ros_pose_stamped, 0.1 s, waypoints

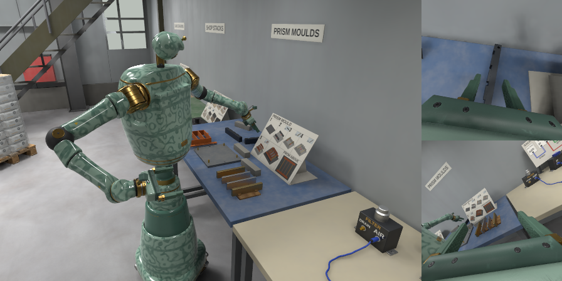R 313 -350 240, 60 80 -7, 72 -58 -39, 110. L 315 684 102, 45 38 -81, 66 -76 0, 48. Base. Camera 856 -1133 807, -41 83 -39, 90 44 0
right_pose: {position: {x: 0.3133, y: -0.3501, z: 0.2395}, orientation: {x: -0.705, y: -0.189, z: -0.539, w: 0.420}}
right_gripper: {position: 0.1100}
left_pose: {position: {x: 0.3147, y: 0.6838, z: 0.1017}, orientation: {x: -0.891, y: -0.333, z: -0.290, w: 0.106}}
left_gripper: {position: 0.0475}
base: {forward: 0.0000, left: 0.0000, turn_left: 0.000}

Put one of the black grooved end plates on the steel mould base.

right_pose: {position: {x: 0.3130, y: -0.3506, z: 0.2399}, orientation: {x: -0.706, y: -0.192, z: -0.535, w: 0.422}}
left_pose: {position: {x: 0.3354, y: 0.6936, z: 0.0569}, orientation: {x: -0.890, y: -0.335, z: -0.291, w: 0.105}}
base: {forward: -0.0001, left: 0.0002, turn_left: 0.000}
